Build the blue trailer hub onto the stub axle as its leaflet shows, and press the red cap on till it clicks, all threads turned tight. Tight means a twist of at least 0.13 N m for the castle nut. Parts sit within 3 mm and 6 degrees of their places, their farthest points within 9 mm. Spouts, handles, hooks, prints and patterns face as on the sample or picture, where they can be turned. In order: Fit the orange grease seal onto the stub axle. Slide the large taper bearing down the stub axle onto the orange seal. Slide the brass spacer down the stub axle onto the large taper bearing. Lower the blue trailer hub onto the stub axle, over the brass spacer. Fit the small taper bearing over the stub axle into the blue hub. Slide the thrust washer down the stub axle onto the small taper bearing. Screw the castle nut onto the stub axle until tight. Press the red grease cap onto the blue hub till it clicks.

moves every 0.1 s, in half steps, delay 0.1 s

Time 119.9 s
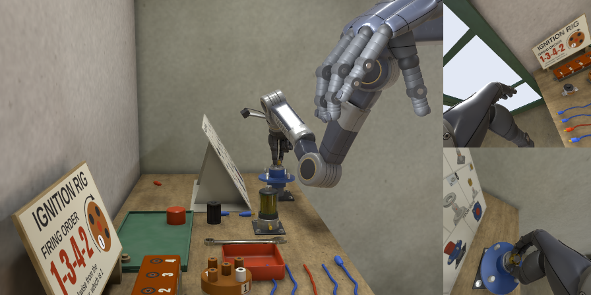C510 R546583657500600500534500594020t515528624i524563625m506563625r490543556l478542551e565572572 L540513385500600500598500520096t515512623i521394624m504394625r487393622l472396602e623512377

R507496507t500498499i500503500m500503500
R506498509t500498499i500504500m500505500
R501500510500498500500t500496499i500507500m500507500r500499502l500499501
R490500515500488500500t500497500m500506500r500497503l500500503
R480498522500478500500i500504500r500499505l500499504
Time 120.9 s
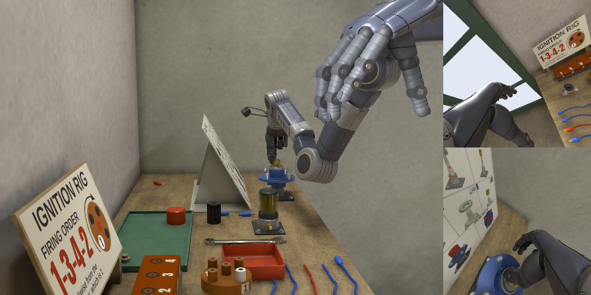C510 R543582667500600500505500600039t519518625i524573626m506572625r490540564l479539559e564570578 L540513385500600500598500520096t515512623i521394624m504394625r487393622l472396602e623512377

R532500505500472500500t495505500
R533502490499470499500t493502500
R526502478499470499500t492497500
R513502468499472501500t495494500
R500502463499472501500t498493500
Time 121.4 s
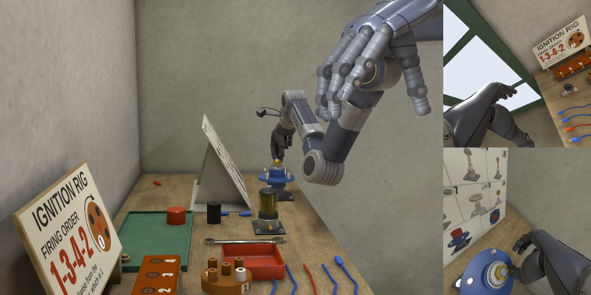C510 R549582664500600500479500598033t513524624i524573626m506572625r490540566l478539560e569573576 L540513385500600500598500520096t515512623i521394624m504394625r487393622l472396602e623512377

R486500466500472500500t501497500
R476500473500472500500t503498500
R468500484500472500500
R465500495499472501500
R466500508499472501500t501501500
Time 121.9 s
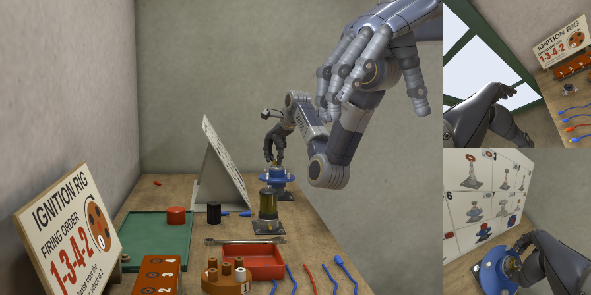C510 R542582658500600500454500589037t515520624i524573626m506572625r490540566l478539560e571574575 L540513385500600500598500520096t515512623i521394624m504394625r487393622l472396602e623512377

R473500518500472500500
R483500525500472500500
R494500531500472500500t499503500
R510500530500472500500
R524500524500472500500t497501500
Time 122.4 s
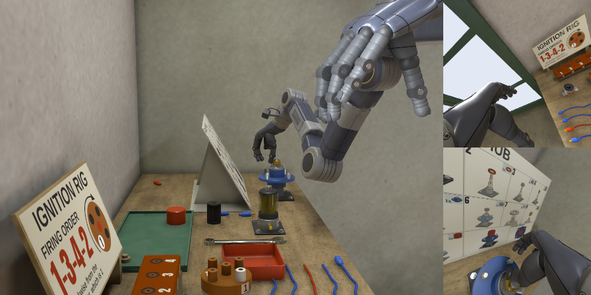C510 R537582664501600500432500573035t518523624i524573626m506572625r490540566l478539560e568570583 L540513385500600500598500520096t515512623i521394624m504394625r487393622l472396602e623512377

R534500512501472501500
R538502499499472501500t495496500
R534502483499472501500t496493501
R527502471500472500500t498492501
R514500463500472500500t501497500
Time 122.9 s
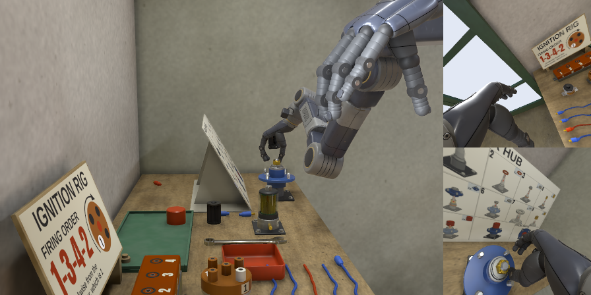C510 R545582663500600500415500552037t513521624i524573626m506572625r490540566l478539560e571569586 L540512385500600500598500520096t515512623i521394624m504394625r487393622l472396602e623512377

R503500463500474500500t502500500
R503502475500484500500
R509502489t501501500
hold
R506500500
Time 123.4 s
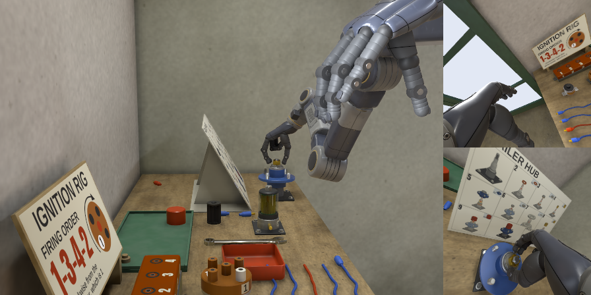C510 R546583657500600501409500541037t515521624i524573626m506572625r490540566l478539560e573571585 L540513385500600500598500520096t515512623i521394624m504394625r487393622l472396602e623512377

R503500500
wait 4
R500500500
hold
hold
hold
